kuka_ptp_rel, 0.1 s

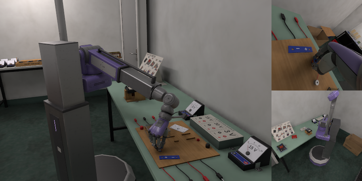R joints 91 76 225 -38 -77 96, -73 -705 25, 0 0 -100, -100 -5 0, 10, tips 16 35 121, 23 61 122, 7 59 123, -9 31 76, -18 32 68. Torso joints 696. Base. Camera -777 -1274 606, 67 68 -31, 71 -71 -4

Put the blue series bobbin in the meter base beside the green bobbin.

PTP_REL {A1 0.05, A2 0.14, A3 0.0, A4 0.02, A5 -0.08, A6 -0.13}
GRIP(0.0)
SET_middle({middle_x -0.8, middle_y -1.0, middle_z 0.0})
SET_ring({ring_x 0.1, ring_y -0.7, ring_z -2.3})
SET_little({little_x 0.5, little_y -0.4, little_z -2.2})
